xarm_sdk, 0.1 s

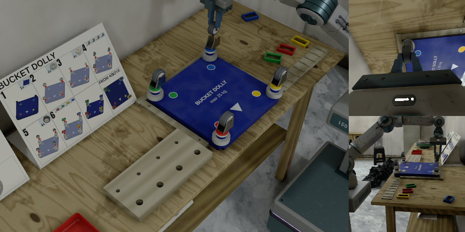R 260 -600 180, 0 0 -100, 2 100 0, 21. Base. Camera 1440 255 1200, -52 -46 -72, -67 74 1
arm.set_servo_cartesian([259.5, -600.2, 179.9, 180.0, 0.3, 178.6])
arm.set_gripper_position(165)
base.move(0.0, 0.0, 0.0)

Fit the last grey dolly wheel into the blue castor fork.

arm.set_servo_cartesian([258.1, -598.9, 179.6, 180.0, 0.3, 178.6])
arm.set_gripper_position(3)
base.move(0.1, 0.0, 0.0)
